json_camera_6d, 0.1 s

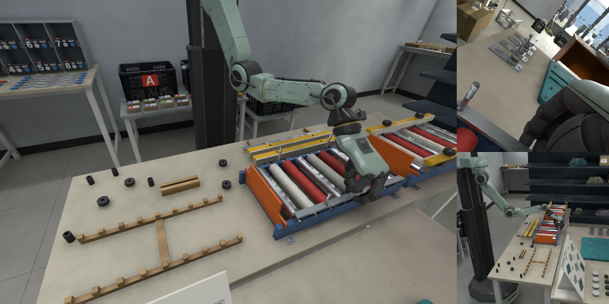R 347 111 559, -1 86 50, 36 47 -81, 11, tips 19 41 148, 31 71 150, 9 71 149, -13 51 67. Base. Camera 487, 2 -81 -59
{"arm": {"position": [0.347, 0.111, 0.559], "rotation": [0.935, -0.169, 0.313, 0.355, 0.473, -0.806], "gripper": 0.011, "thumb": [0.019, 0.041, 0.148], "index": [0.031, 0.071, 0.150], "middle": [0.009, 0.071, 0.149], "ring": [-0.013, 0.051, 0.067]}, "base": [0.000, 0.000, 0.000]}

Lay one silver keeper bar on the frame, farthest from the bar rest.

{"arm": {"position": [0.347, 0.118, 0.563], "rotation": [0.935, -0.169, 0.312, 0.355, 0.472, -0.807], "gripper": 0.000, "thumb": [0.022, 0.066, 0.139], "index": [0.028, 0.058, 0.145], "middle": [0.008, 0.060, 0.143], "ring": [-0.013, 0.051, 0.068]}, "base": [0.000, 0.000, 0.000]}
